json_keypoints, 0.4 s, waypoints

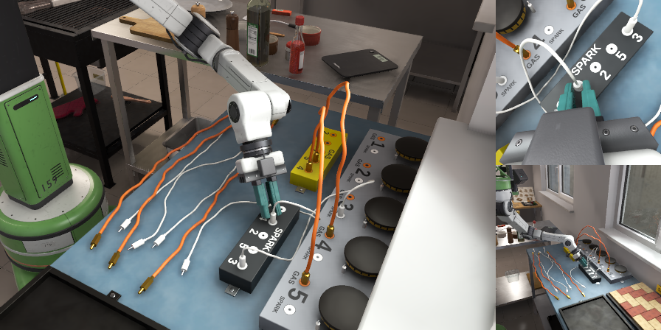R 868 -89 58, 47 -40 -79, -64 -77 1, 16. Base. Camera 1152 -726 721, -37 70 -61, 88 48 1
{"arm": {"points": [811.7, -41.0, 152.9, 879.7, -75.0, 58.4, 856.9, -102.5, 58.6]}, "base": [0.0, 0.0, 0.000]}

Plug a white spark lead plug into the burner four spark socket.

{"arm": {"points": [805.8, -40.9, 266.6, 843.9, -40.8, 150.9, 821.4, -75.7, 150.9]}, "base": [0.0, 0.1, 0.000]}
